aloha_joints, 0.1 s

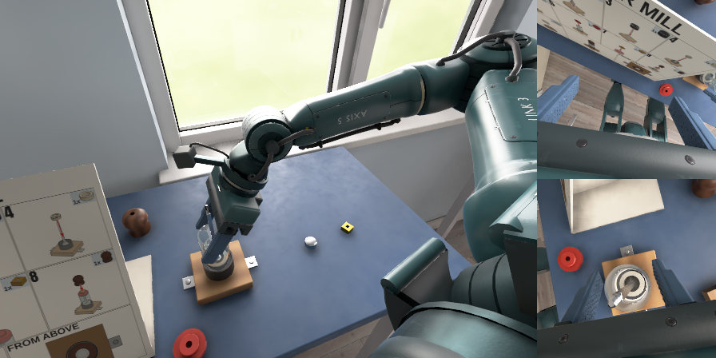R joints 108 58 -114 128 -82 47 -10, 381 -118 110, 14 49 -86, 96 -27 0, 61. L joints 129 38 -99 103 -57 98 -115, 392 141 308, 0 0 -100, 0 -100 0, 110. Torso joints 409. Base. Head -35 40. Camera 99 -48 467, 63 -44 -64, -57 -82 0
[2.253, 0.656, -1.733, 1.795, -0.990, 1.707, -2.005, 1.00, 1.889, 1.020, -1.988, 2.234, -1.439, 0.825, -0.167, 0.55, 0.409, 0.000, 0.000, 0.000, -0.605, 0.695]

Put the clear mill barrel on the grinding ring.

[2.253, 0.656, -1.733, 1.796, -0.990, 1.707, -2.005, 1.00, 1.889, 1.020, -1.988, 2.235, -1.442, 0.824, -0.161, 0.62, 0.409, 0.000, 0.000, 0.000, -0.604, 0.695]
